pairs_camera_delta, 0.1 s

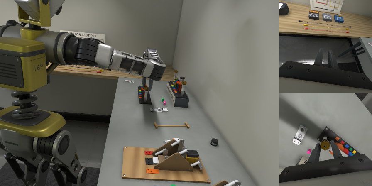R 45 -33 1262, -10 92 38, -79 -30 53, 35. L -668 -300 1318, 8 30 95, 98 16 -14, 17. Base. Camera 535, 10 -92 -37

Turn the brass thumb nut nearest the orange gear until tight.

R: position x=+0 y=+0 z=+0 rotation rx=+1.4 ry=-13.0 rz=-5.2 grip=-35 | base forward=+0 left=+0 turn_left=+0.0
